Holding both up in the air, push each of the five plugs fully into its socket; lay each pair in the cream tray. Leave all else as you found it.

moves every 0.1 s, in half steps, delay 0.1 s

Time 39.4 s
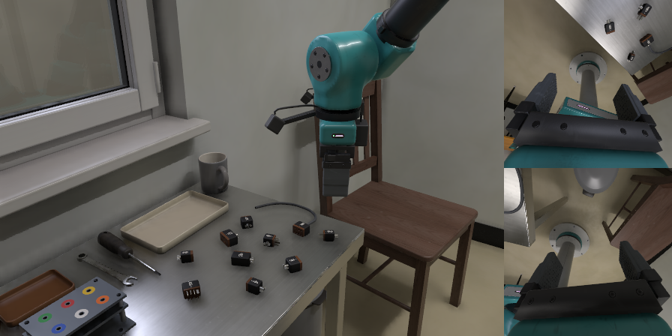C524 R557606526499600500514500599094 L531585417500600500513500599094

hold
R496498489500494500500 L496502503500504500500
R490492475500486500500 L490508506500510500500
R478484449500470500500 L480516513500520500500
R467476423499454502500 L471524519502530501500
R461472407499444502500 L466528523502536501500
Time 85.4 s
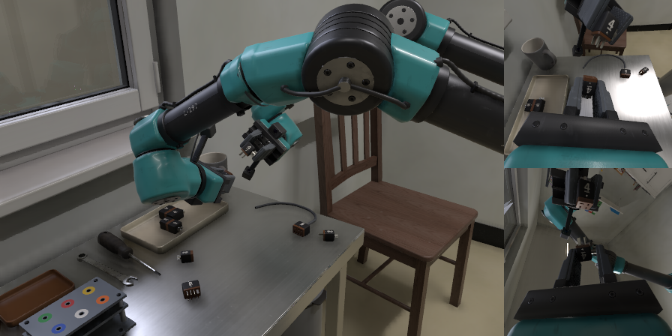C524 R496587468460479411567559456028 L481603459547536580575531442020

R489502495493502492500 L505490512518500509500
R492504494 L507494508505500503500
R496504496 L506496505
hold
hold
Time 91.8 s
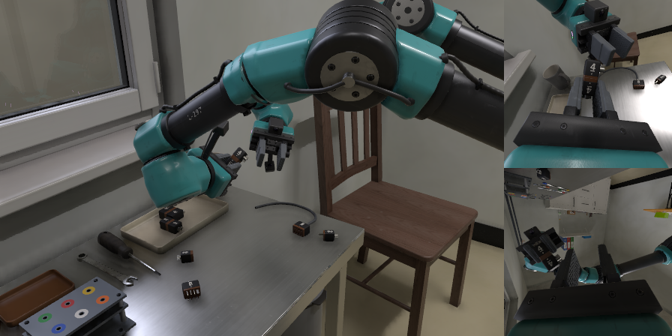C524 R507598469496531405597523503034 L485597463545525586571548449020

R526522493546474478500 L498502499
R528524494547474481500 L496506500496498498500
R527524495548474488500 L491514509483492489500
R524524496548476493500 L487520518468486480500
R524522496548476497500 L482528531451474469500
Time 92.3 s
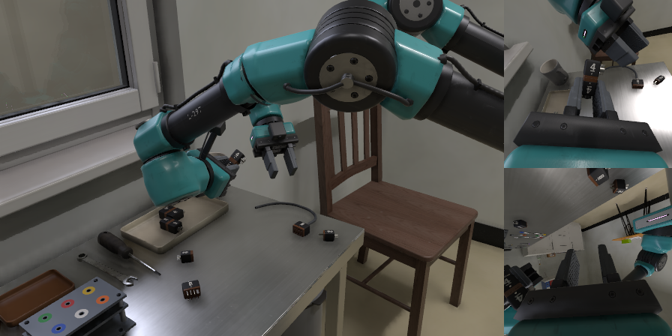C524 R514604468524567429595499531034 L483599464543529585576539448020

R524522496547476501500 L479534539438464463500
R524520496546478502500 L479534543435458465500
R521520497544478502500 L477534542437456469500
R521518497541478503500 L477534542441452475500
R521520497540476504500 L477534542444448481500
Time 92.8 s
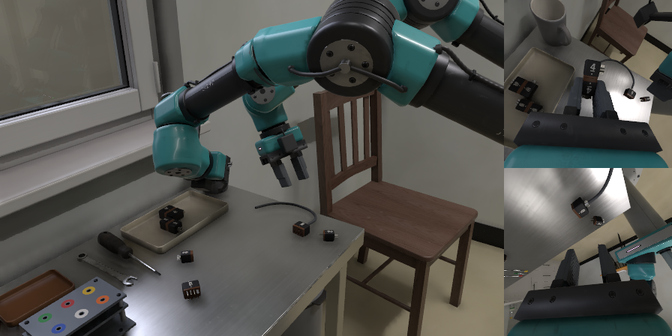C524 R520610468534589469587482546034 L477608474530562572595487472020

R521520497539474511500 L479532543448444488500
R521520497533472519500 L478532540456444494500
R521520495529470523500 L477530538461444498500
R519520494526470524500 L479528534468446502500
R518518495526472524500 L481526533474448507500
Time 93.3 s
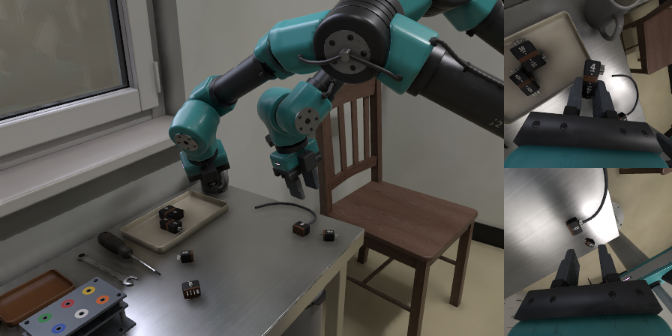C524 R526616467523597507577477560034 L471617485505587549593478530020

R517516497524472523500 L480522530479450510500
R516516495518472522500 L482520527485454513500
R514514494513472520500 L486516524491460513500
R512512495511474519500 L488514521495464515500
R512512493511474519500 L488512521496468513500
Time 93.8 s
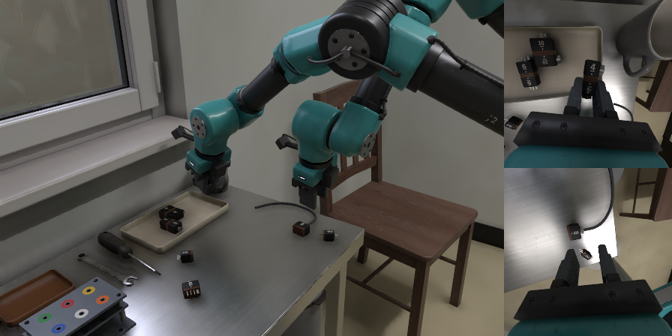C524 R530620465499596527564480574034 L466622492479592532572492569020

R513514491504470520500 L490510515497476510500
R514518489499466520500 L493508510498482508500
R517518488497464519500 L496506509501486507500
R518518487494462517500 L496504507502490505500
R518518487490460515500
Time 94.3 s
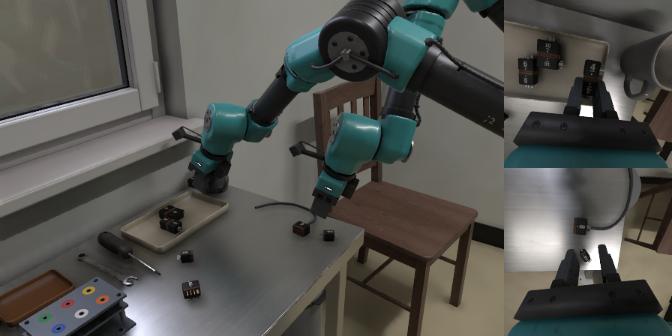C524 R534624462474593525541487590034 L464625496466590525558499581020

R518518487489460513500
R518516487488462510500
R515514487488466510500
R512512493492474507500
R505506498496488504500
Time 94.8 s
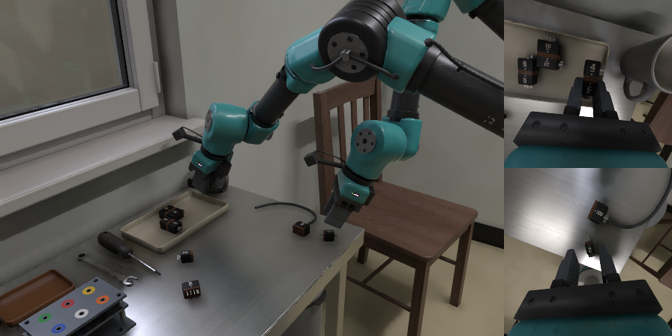C524 R539628458459591505510498600034 L464625496465590525557499582020

R499502502497496501500
hold
R497500501
hold
hold
hold
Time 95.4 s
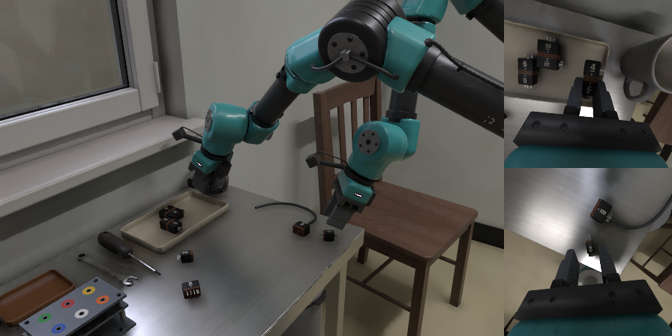C524 R539629458458591503506500600034 L464625496465590525557499582020

R499512502 L494510504
R501526503 L489522508
R500540504 L483536512
R501544503500502500500 L480544513
R501536503 L486546511
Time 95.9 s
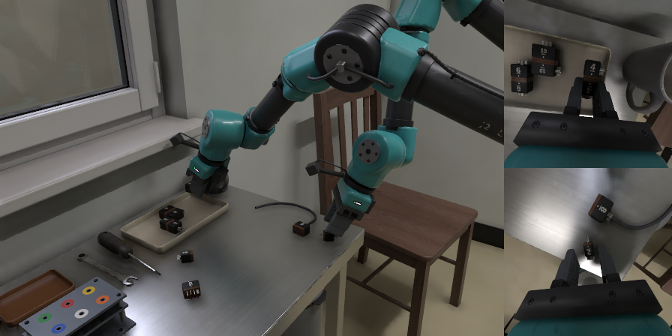C524 R539635459458591503506500600034 L461630498465590525557499582020

R500520500500500500466 L493536505
R500508500 L497524501
R500504500 L500516500500502500510
L502506501500502500506
L500504500
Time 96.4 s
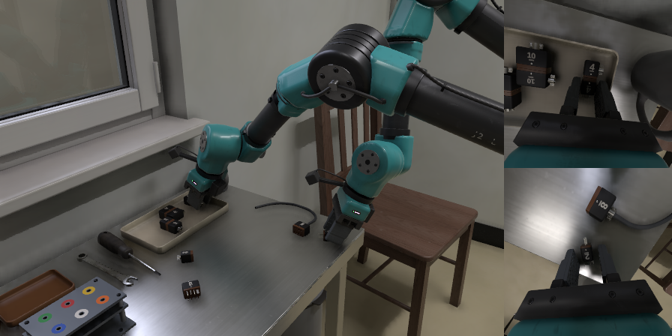C524 R539639459458591503507500600033 L460638499465590525558499582030

L500502500
hold
hold
hold
hold
R500488500 L500488500
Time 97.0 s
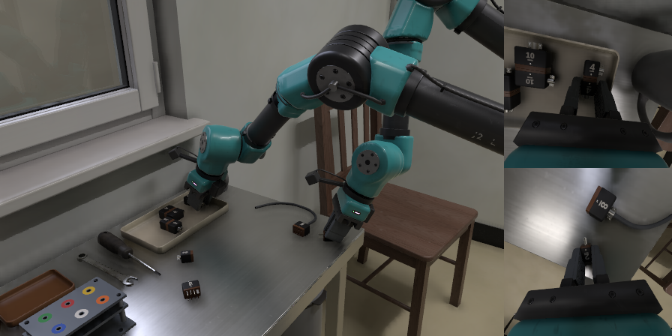C524 R539639459458591503507500600015 L460638499465590525558499582026

R499472502 L500474496497504501500
R496448504504498500500 L499462484491518500500
R490430506510494498500 L497464470484536496508
R485426508513492497500 L500476460483548494500
R482434509513492497500 L499492457483552494500
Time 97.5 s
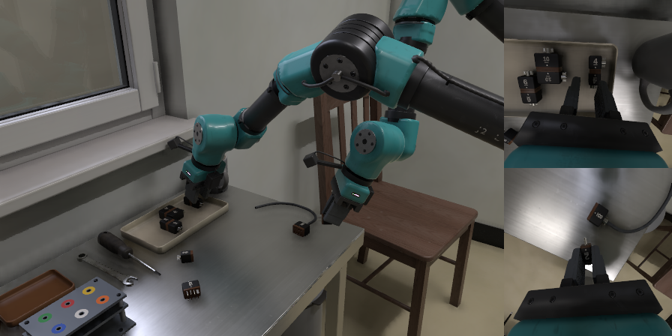C524 R538627460459591506504496600015 L459631494471593524572505569031

R481438511515492496500 L498498454482554496500
R478436514518490495500 L498500450483560494500
R475430514517488493500 L498500445484564492500
R472428515518486491500 L498500445485568490500
R470436516515482487500 L497500447488568492500
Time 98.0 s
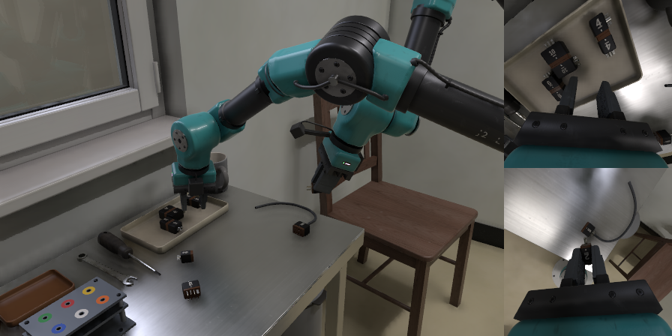C524 R532608463462591514493482598015 L459630480490597520598507519034

R466444519514478485500 L498502450493564492500
R464448518512476484500 L500500451494562490500
R462462519507472481500 L497498452496558489500
R454476520501466480500 L496498454498558490500
R454484522498462481500 L498500454500558491500
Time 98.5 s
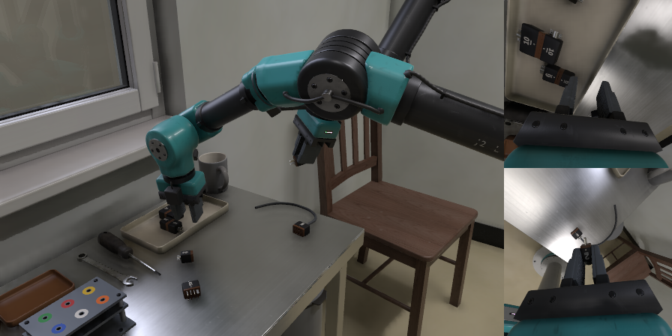C524 R522595468472595514467476591015 L459630467509598516592498461034

R453498519492458485500 L499500453504560488500
R452522516485454490500 L499500448507564486500
R452542516480452495500 L496500445507568486500
R454556515479454503500 L498496441512572484500
R459570515478456509500 L498498437516574481500
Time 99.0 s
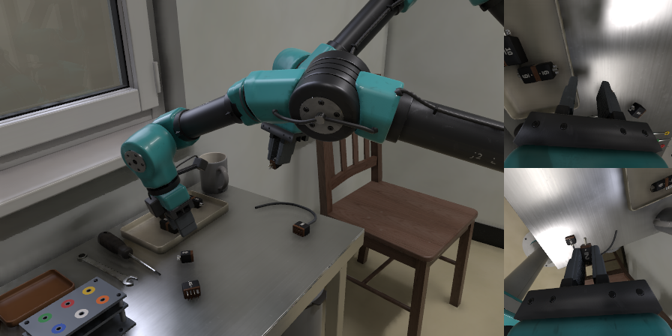C524 R509600473479598493431490572015 L458630453528596509553493416034

R465566512479462510500 L497498443517566484500
R476548508487474509500 L499500462513546487500
R487526503492486507500 L499498479508526493500
R496510503496494503500 L500502491502510496500
L501500498
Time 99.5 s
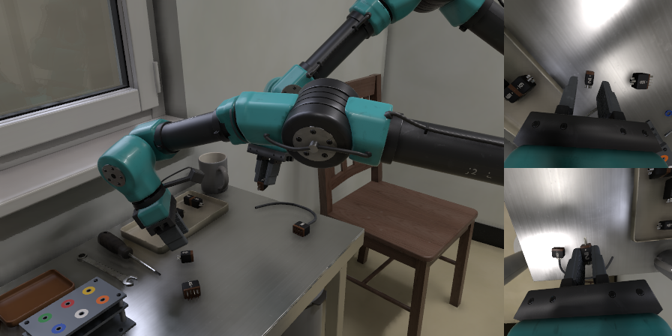C524 R503613476476594475416493554015 L458629442542591505511500401034

hold
L500498500500500500500
hold
L500500500
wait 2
L501512498
L504526497
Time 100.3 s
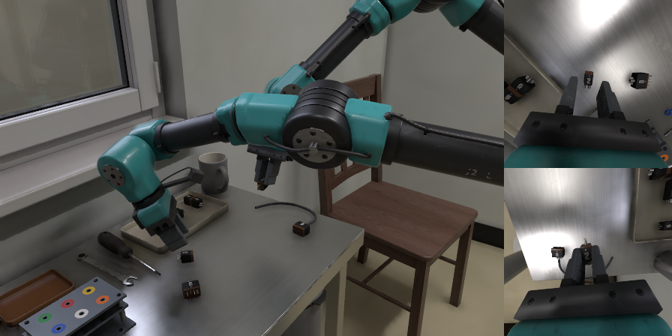C524 R503613476476594475416493553015 L458629442542590505511500401034

L504540497
L504544497
L504534497
L503518499500500500466
L500508500
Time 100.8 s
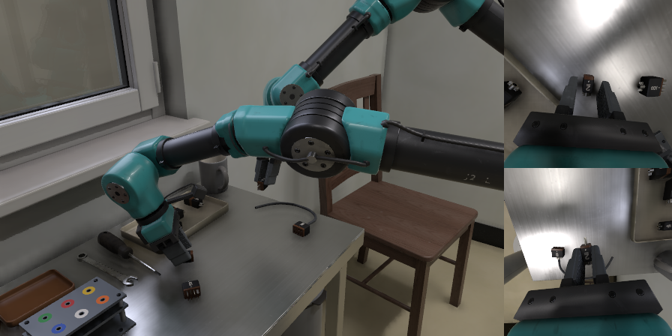C524 R503613476476594475416493553015 L459639441543590504511500401034

hold
L500502500
hold
hold
hold
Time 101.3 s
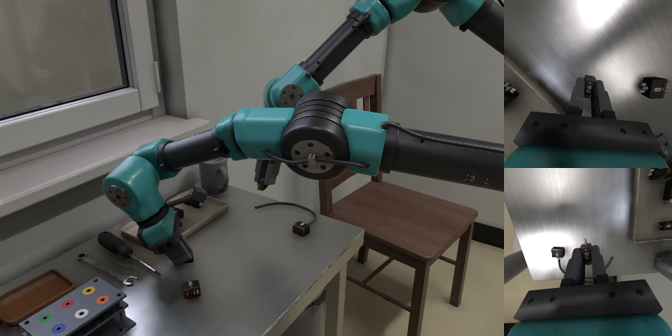C524 R503613476476594475416493553015 L459640441542590505511500401015

hold
R501498498492510494500 L500490500
R500496496481526484500 L500478500502500501500
R498492495469544469500 L504462504505496498500
R497490492457560456500 L509454509512492495500
R495486491447568449500 L517458515521488490500
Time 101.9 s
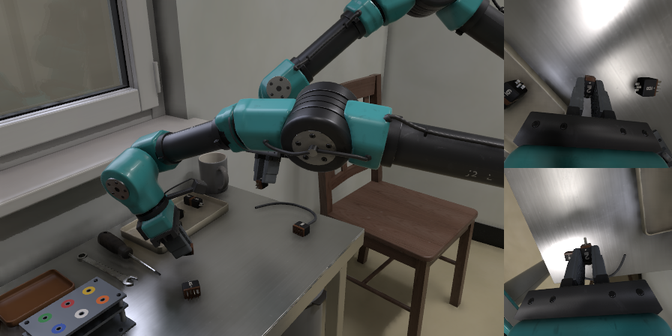C524 R503611475484591463433517572015 L460634442543590508513503401015

R495482488444568446500 L525468521527482486500
R494482490439568443500 L530472526530478484500
R492480489437564442500 L530472526533476483500
R491478491436560444500 L528472525534476481500
R491476491437554447500 L529472523534478481500
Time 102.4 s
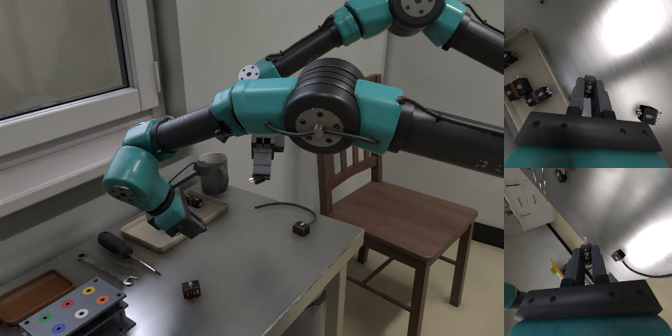C524 R501607472491566425506575566015 L467625448550578539533525409015

R489478495434548448500 L530472526535478479500
R489478495433542451500 L529472523535478479500
R490480497433538456500 L529472523535478479500
R490478497433534460500 L527470522535478479500
R489478499434530463500 L527472522533480478500
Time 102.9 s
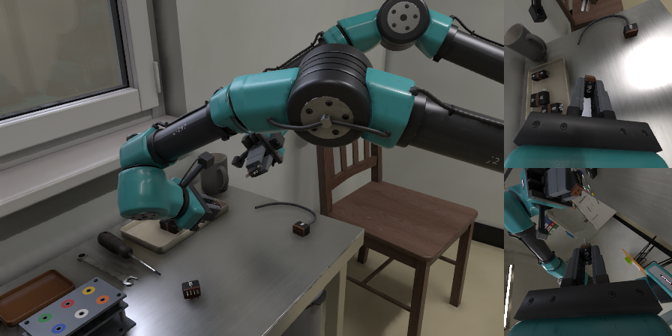C524 R498601470476520405559581502015 L475618455550551570556543429015

R488480501435528468500 L525470521532482480500
R488484501441522475500 L522476518526486484500
R488488501449518481500 L518482513520490487500
R488498496466512488500 L514486512511494492500
R490504493481506493500 L511490510
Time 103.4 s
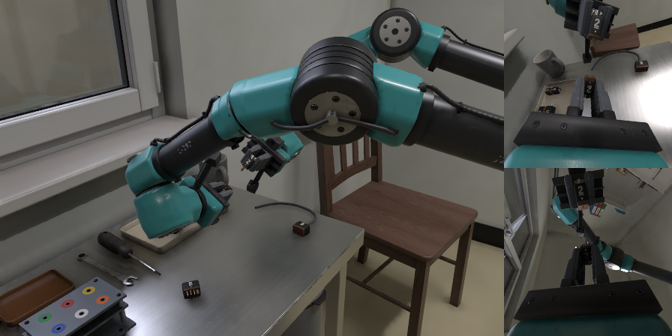C524 R495596469456479413571552452015 L481611460545525585571548448015

R492504494 L507494508
R494506495 L506498505
hold
L500500500
hold
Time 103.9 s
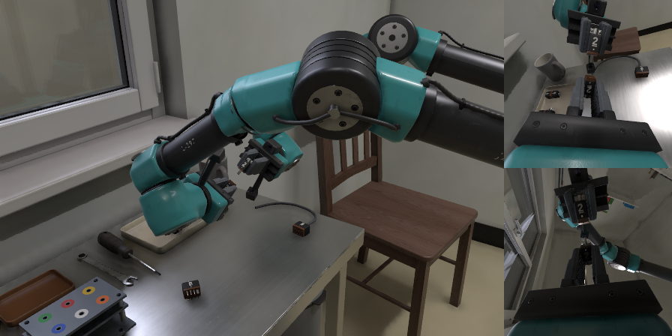C524 R493597468455475414571548449015 L482610461545525586571548449015

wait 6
R498502499 L502498501
R498504499 L502496501
R496506498 L504492502
R495508497 L505492503
R496506496 L504492504
R496504496 L504494504
